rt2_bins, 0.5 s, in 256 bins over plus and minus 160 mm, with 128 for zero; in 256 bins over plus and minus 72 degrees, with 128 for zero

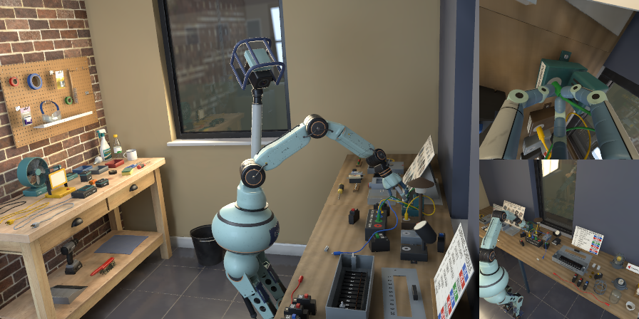R 666 229 66, 53 -8 -84, 82 -20 53, 10, tips 0 -17 147, 10 6 144, -9 7 144. Base. Camera 695 -1974 908, -35 90 -26, 94 34 -10

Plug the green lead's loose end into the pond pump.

0 128 128 125 128 128 128 255 128 128 128 130 129 130 126 129 129 128 128 128
